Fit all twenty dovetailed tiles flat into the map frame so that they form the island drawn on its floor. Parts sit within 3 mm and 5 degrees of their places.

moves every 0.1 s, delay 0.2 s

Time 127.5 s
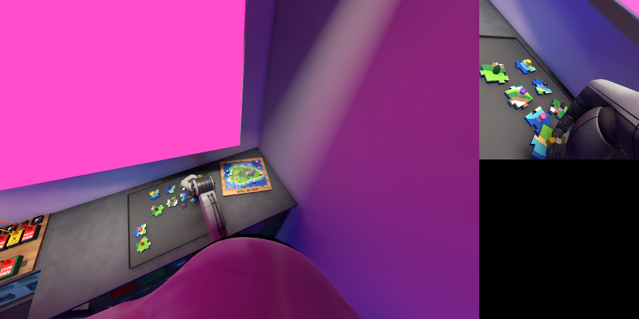C550 R439695356498600503427496568001t520541648i522568650m508554576r486552567e494666260 E509550

R499500490499470500500
R498500491499469500500
R498500491498469499500
R499500491498471499500
R499502493499476500500
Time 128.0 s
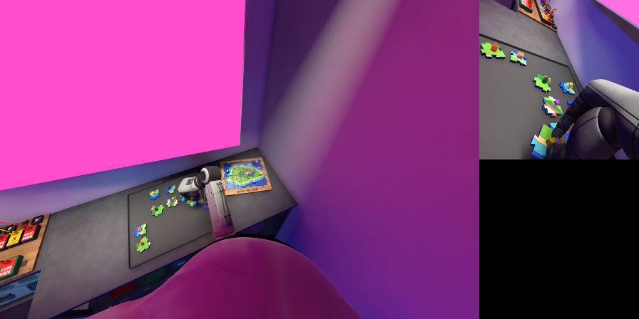C550 R438695350497600501401496516001t520541648i522568650m508554576r486552567e493664269 E509550

R499507494499482500500
R500517496499489499500
R500526498499495499500
R500524499500498500500
R500516500
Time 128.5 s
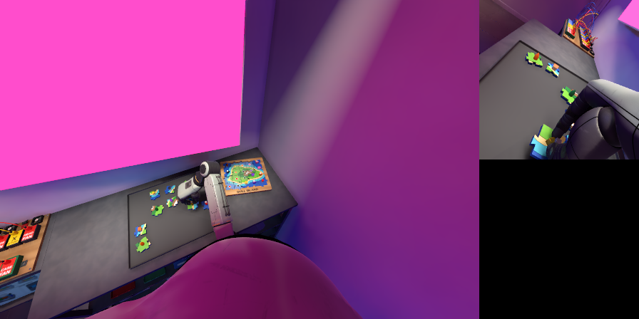C550 R437700347497600499402497481001t520541648i522568650m508554576r486552567e491662278 E509550

R500510500
R500507500
hold
hold
hold
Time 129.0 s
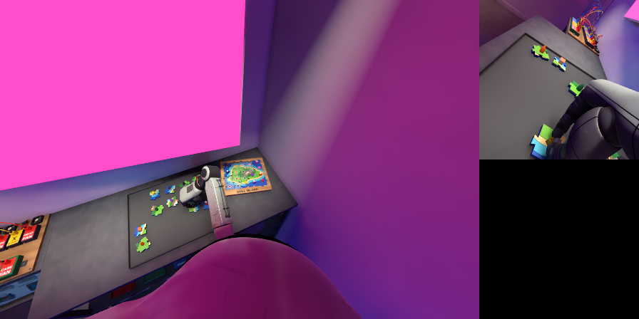C550 R437708347497600499402497480001t520541648i522568650m508554576r486552567e491662277 E509550

R500502500t501505499i501495499
R500503500t501500500i500499500
R500503499t500499500i500501500
hold
Rt500499500i500501500
Ri500501500
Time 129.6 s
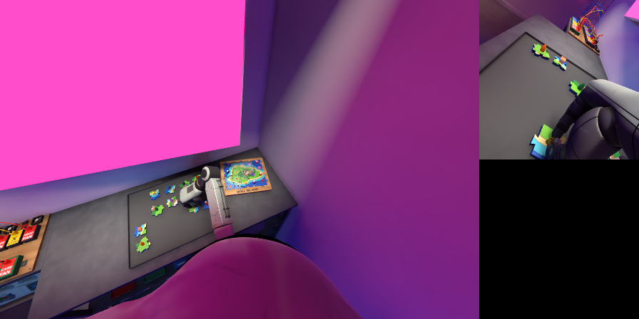C550 R437709347497600499402497480003t520539648i522569650m508554576r486552567e491662276 E509550

R500500501t500495500i499506500m500500501r500500501
R500499501t500492500i498513499m500501504r500498505
R500494500i498514499m500500506r500499506
R500487500t500497500i499506500m500499506r500499506
R500479500500501500500r500499506
R500474500499502500500t500501500m500498505r500498505
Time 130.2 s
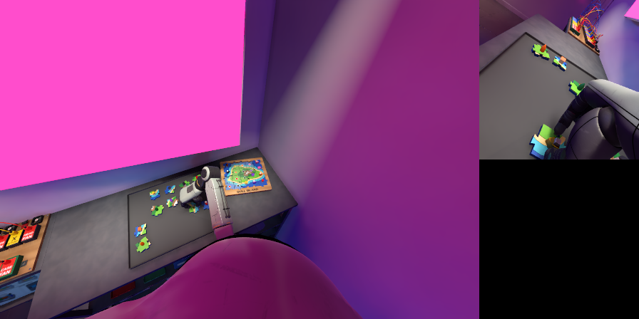C550 R437707347497600499402497480017t520531648i520582649m508554581r486551572e491662277 E509550

R500482500498508500500i500498500m499498505r500498504
R500492500498514500500r500499503
R501498500497521499500m500500503
R501500500496526500500m500501502
R500501499496529501500
